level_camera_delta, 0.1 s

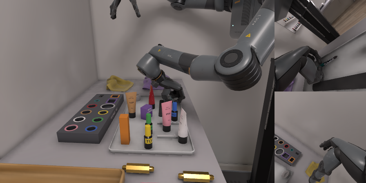R -51 -68 926, 0 100 0, -99 0 13, 96, tips 17 -13 122, 29 106 123, 6 107 125, -18 107 121. L 148 320 798, 4 98 21, -98 8 -19, 0, tips 17 -37 108, 25 -58 109, 6 -44 74, -13 -40 66. Camera 1108, -1 31 95, 100 4 0

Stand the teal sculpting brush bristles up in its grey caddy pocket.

R499500500 L499502499500500501500t501494497i500506497m500500497r500500497
